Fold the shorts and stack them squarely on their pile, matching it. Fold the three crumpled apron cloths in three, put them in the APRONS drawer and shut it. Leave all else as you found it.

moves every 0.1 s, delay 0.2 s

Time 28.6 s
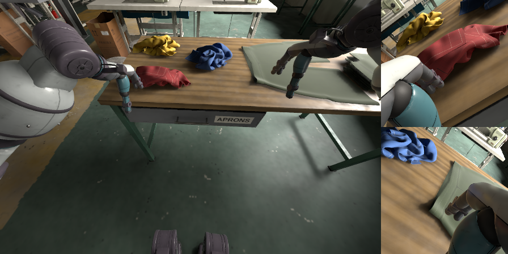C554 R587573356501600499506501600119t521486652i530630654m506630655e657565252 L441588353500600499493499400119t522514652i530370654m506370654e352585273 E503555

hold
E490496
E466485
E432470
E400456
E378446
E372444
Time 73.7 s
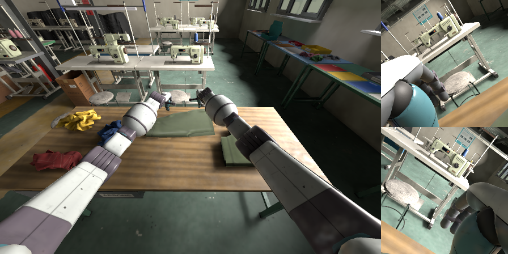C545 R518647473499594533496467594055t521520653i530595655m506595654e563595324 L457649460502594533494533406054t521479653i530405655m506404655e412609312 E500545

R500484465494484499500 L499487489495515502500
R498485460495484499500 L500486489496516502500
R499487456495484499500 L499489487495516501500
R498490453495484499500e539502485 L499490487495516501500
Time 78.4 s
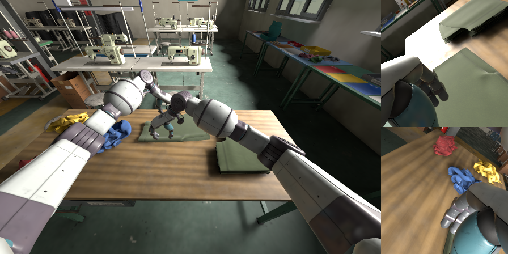C545 R461636370500600500400500502055t521520653i530595655m506596654e582601316 L462636421500600500400500501055t521480653i530404655m506404655e403587321 E500545

B533470500
B528475500
R499500499 B520481500
B512488500
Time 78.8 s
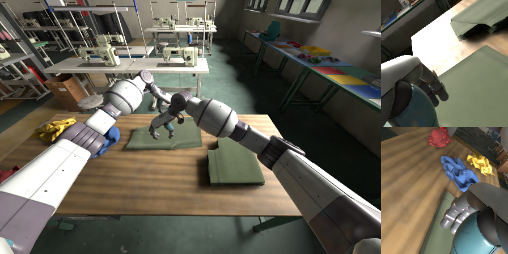C545 R461636370500600500400500502055t521520653i530595655m506596654e581601316 L461636421500600500400500501055t521480653i530404655m506404655e403587321 E500545

hold
hold
hold
hold
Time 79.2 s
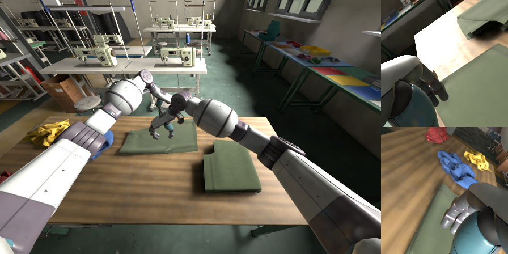C545 R461636370500600500400500502055t521520653i530595655m506596654e581601316 L461636421500600500400500501055t521480653i530404655m506404655e403587320 E500545

hold
hold
hold
hold
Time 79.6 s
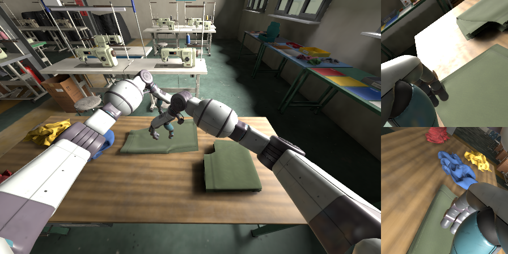C545 R461636370500600500400500502055t521520653i530595655m506596654e582601316 L462636421500600500400500501055t521480653i530404655m506404655e403587321 E500545

hold
hold
R500512502 L500512499
R501523504 L500523498
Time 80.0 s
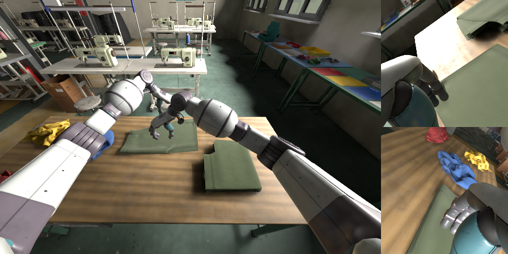C545 R461636370500600500400500502055t521520653i530595655m506596654e582601316 L462636421500600500400500501055t521480653i530404655m506404655e403587321 E500545

R501531505 L500530497
R500528506 L500527498
R500528505 L500527497
R500527503 L500527496
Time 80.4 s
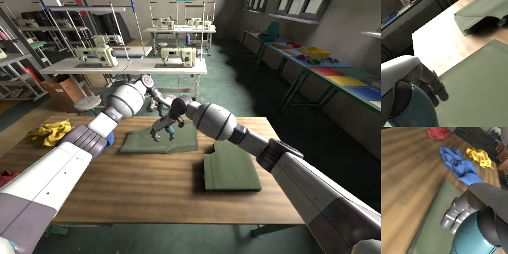C545 R461643371500600500400500502055t521520653i530595655m506596654e581604315 L461644420500600500400500501055t521480653i530404655m506404655e404590320 E500545

R501518503 L500517498
hold
L501500500
R500500499500499500500
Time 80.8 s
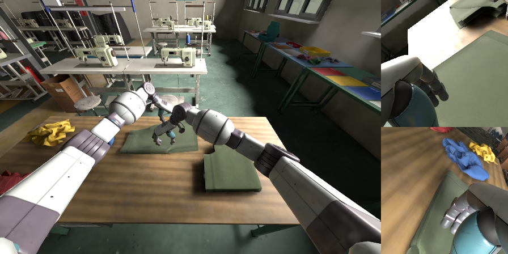C545 R461653372500600500400500502055t521520653i530595655m506596654e579608313 L461653419500600500400500501055t521480653i530404655m506404655e405594318 E500545

hold
R500500500500500500500
R500501500 L499501500
R500505500 L500505500
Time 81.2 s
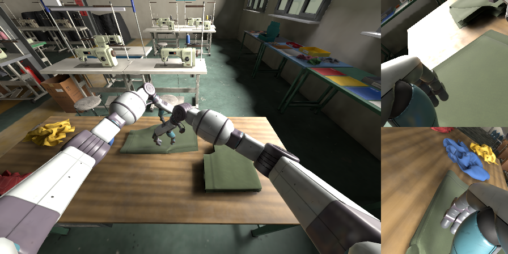C545 R461654373500600500400500501055t521520653i530595655m506596654e579608313 L462654419500600500400500501055t521480653i530404655m506404655e405594318 E500545

R500509500 L500509500
R500511500 L500511500
R500511500 L500511501
R500511500 L500511501
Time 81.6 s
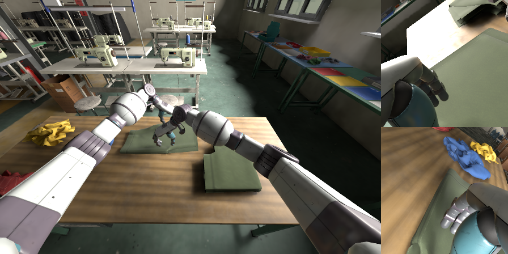C545 R461656373500600500400500501055t521520653i530595655m506596654e579609312 L462656419500600500400500501055t521480653i530404655m506404655e406595318 E500545

R500511500 L500511500
R500508500 L500508500
R500505500 L500505500500501500500
R500504500 L500504500
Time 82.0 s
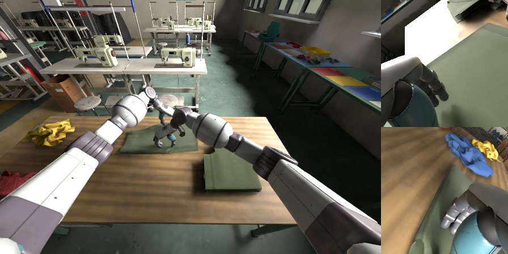C545 R461660373500600500400500501055t521520653i530595655m506596654e578610311 L461661419500600500400500501055t521480653i530404655m506404655e407596318 E500545

R500504500 L500504500
R500505500 L500505500
Ri500501500 L500504500
L500505500
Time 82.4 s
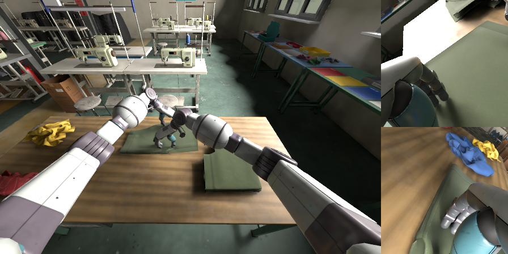C545 R461661373500600500400500501055t521520653i530595654m506595654e578611311 L461662419500600500400500501055t521480653i530404655m506404655e409597318 E500545

Rm499501501 L500505501
L500505501
L500505501
hold
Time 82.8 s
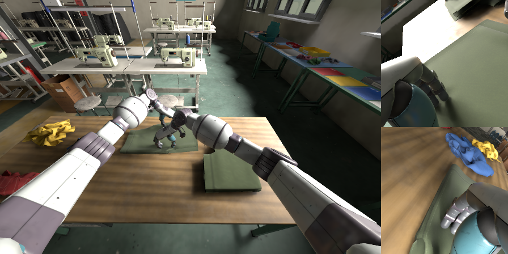C545 R461662373499600500400499501055t521520653i530595654m506595654e578611311 L462664420500600500400500501055t521480653i530405654m506405654e409597319 E500545

hold
Ri500502501
Rm500502501 Lt501499500m500499500
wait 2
Rt500501500i500499500m500500501 Lt500498501i500500501m500500501
Rt500505500i500495500m500496500 Lt500495500i500504500m500504500
R500504501i500494500m500495500 Li500505500
Rt500505500i500494500m500494500 Lt500494500i500506500m500505500
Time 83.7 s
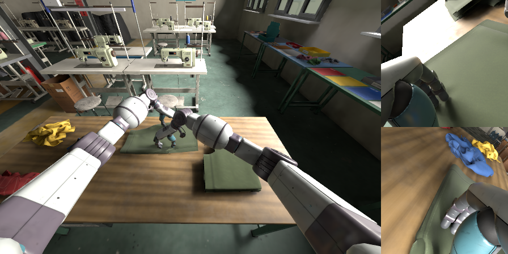C544 R461661373499600500400499501054t521520653i530595655m506595655e578611311 L462664420501600500400501502054t521480653i530405655m506405654e409597319 E500545

Rt500504500i500493500m500495500 Lm500505500
Rt500504500i500493500m500495500 L498504500t500495500i500505500
Rt500505500i500493500m500495500 Lt500495500i500506500m500505500
Rt500505500i500492499m500495500 Lt500494500i500506500m500505500
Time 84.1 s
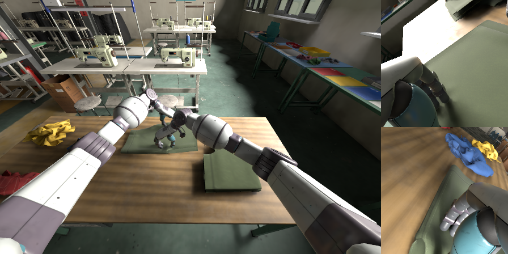C544 R461661373499600500400499501044t521525653i529589655m506589655e578611311 L462664420501600500400501501045t521476654i530410655m506411654e409597319 E500545

Rt500505500i500492499m500495500 L499505501t500494500i500506500m500505500
Rt500505500i500492499m500495500 Lt500494499i500507499m500505500
Rt500506500m500495500 Lt500494499i500507499m500505500
Rt500506500i500494500m500495500 Lt500494499i500507499m500505500
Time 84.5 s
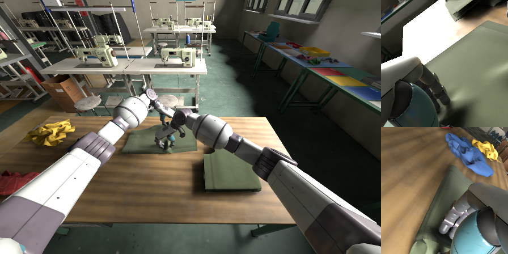C544 R461661373499600500400499501034t521529654i529582655m506584655e578611311 L462663420501600500400501501036t521471654i530414655m506416654e409597319 E500545

R501505500t501506500i500494500m500495500 Li500505500m500505500
Rt501507500i500494500m500495500 Lt500496500i500505500m500505500
R501505500t500507500i500493500m500495500 Lt500496500i500505500m500505500
Rt500507500i500493500m500495500 Lt500496500i500506500m500505500
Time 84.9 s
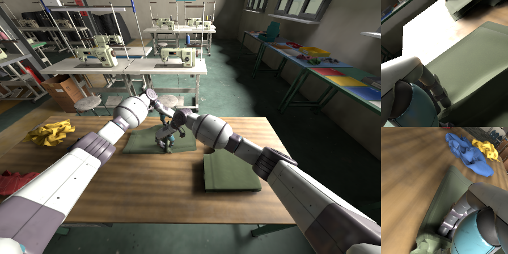C544 R461661373499600500400499501023t521534654i529577655m506578655e578611311 L462664420500600500400500501025t521467653i530420655m506422654e409597319 E500545

Rt500508499i500492499m500494500 Lt500495500i500506500m500505500
Rt500508499i500498499m500494500 Lt500495500i500506500m500505500
R501505501t501509499m500494500 Lt500495500i500507500m500505500
Rt501503499m500494499 Lt500494500i500507499m500505500
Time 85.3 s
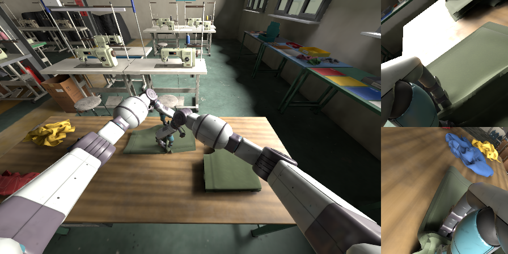C544 R461661373499600500400499501011t521540654i529571656m505572655e578611311 L462663420501600500400501501016t521463653i530426655m506428655e409597319 E500545

Rt502513496i500490497m501495497 Lt500493500i500502499m500506500
Rt503526490i500481493m501491495 Lt500498500m500506500
Rt505538483i499474489m501487493 Lt500498499m500507499
R500504500t505538483i499475489 Lt501486496i499509497m500505497
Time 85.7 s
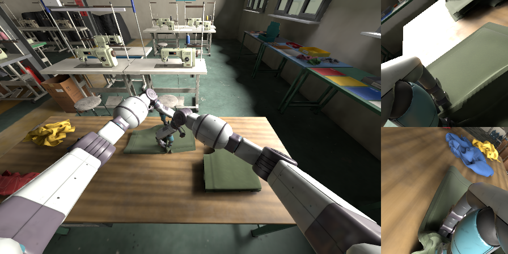C544 R461661373500600500400500501005t521544653i530569654m506569654e578611311 L462663420500600500400500501010t522461654i530428655m506433656e409597319 E500545

Ri497477489 L498505500t502472491i499518494m501508495
Ri496479490 Lt504460484i499525490m501511493
Lt504462483i499523489m501512493
R500505500i498478489 Li500523489
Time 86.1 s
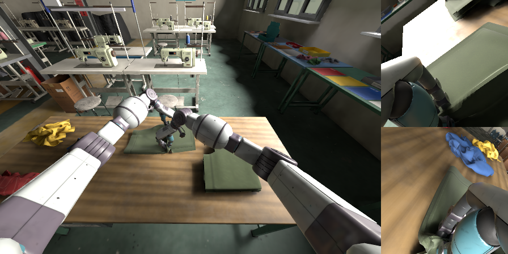C544 R461661373500600500400500501002t520545653i531566654m506569654e578611311 L462663420500600500400500501003t522457653i530432654m506434655e409597319 E500545

L499505501
Lm501512494
Ri497478490 L499506500t502463484
hold
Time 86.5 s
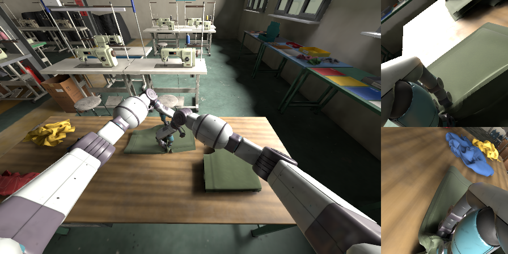C545 R461661373500600500400500501001t520545653i532566654m506568654e578611311 L462663420500600500400500501001t524456653i535433654m505436653e409597318 E500545

L498505500
Rm501488495 Lm502512494
R500504500
hold
Rt506538483 Lt502463483i493523490
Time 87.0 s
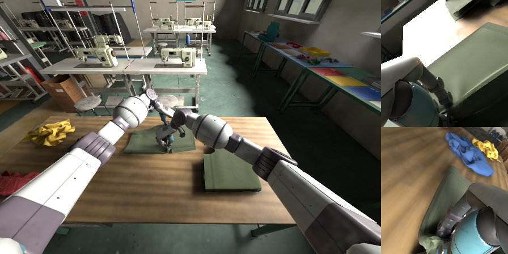C544 R461661373500600500400500501001t520545653i533565654m506568654e578611311 L462663420500600500400500501001t524456653i535433654m507436654e409597319 E500545

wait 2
R500505500i496479490m501488494 Li495524489
Lt502462483
hold
Ri498478489 Li497525488
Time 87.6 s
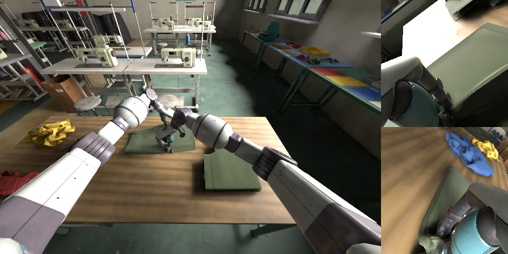C544 R461661373500600501400500501001t520545653i532565654m506568654e578611311 L462663420500600500400500501001t524456653i533433655m507436654e409597319 E500545

hold
L499505501
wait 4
L499506501
hold
hold
R500499499 L499499501
R500492499 L499492501
R500483500 L499483501
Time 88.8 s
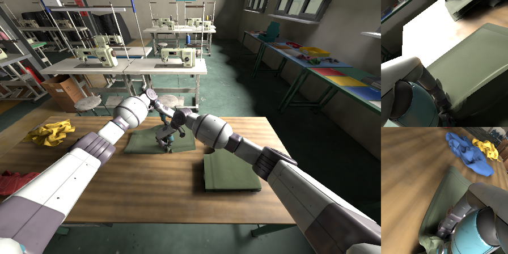C544 R461661373500600501400500501001t520545653i532565654m507568654e578611311 L462663420500600500400500502001t523456653i531432655m507436654e409597319 E500545

R500475500 L499474501500499500500
R501469499 L499468500
R501467499499500500500 L500466499
R501467499 L500467499499500501500
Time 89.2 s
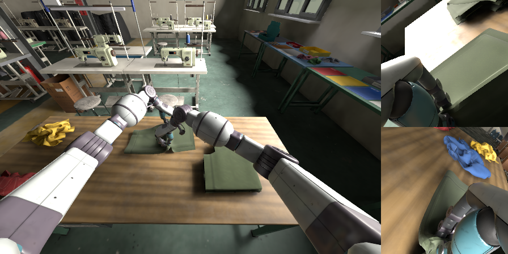C545 R461653373500600500400500501000t520546653i532564654m507568654e579608313 L462655419500600500400500501001t523456653i531432655m507436654e406595318 E500545

R500467499 L500467500
R501467498 L501466499
R501465496 L501465497e490487502
R502465495e504483509 L501465495
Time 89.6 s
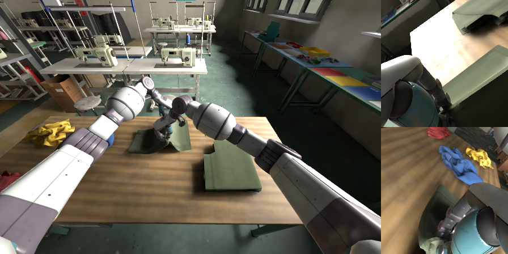C545 R461641373500600500400500501000t520546653i532565654m507568654e580604315 L462643419499600500400499501001t523455653i531432655m507436654e404592319 E500545

R501466495 L500466495
R501469496 L501469496
R501474495 L501474496
R501479497 L501479496
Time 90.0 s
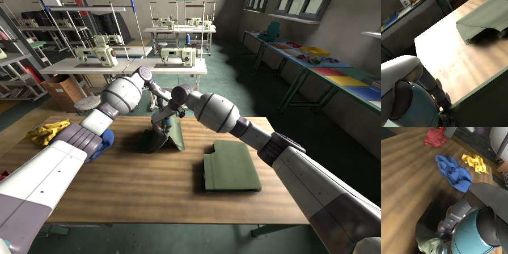C545 R462627371500600500400500501000t520546653i532565654m507568654e582598318 L462628418499600500400499501001t523455653i531432655m507436654e400587320 E500545

R500484498 L501484497
R500492498 L501491498500500500500
R500497499
hold
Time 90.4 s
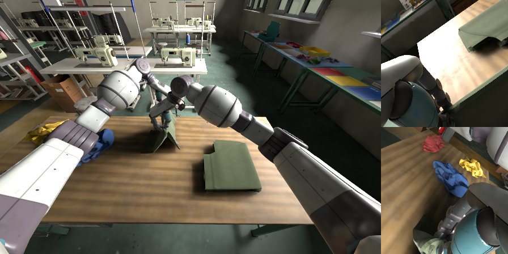C545 R462617370500600500400500501000t520546653i532565654m507568654e582594320 L462619416499600500400500501001t523456653i531432655m507436654e398584320 E500545

hold
hold
R500493498 L500493499
R500486497 L500485498
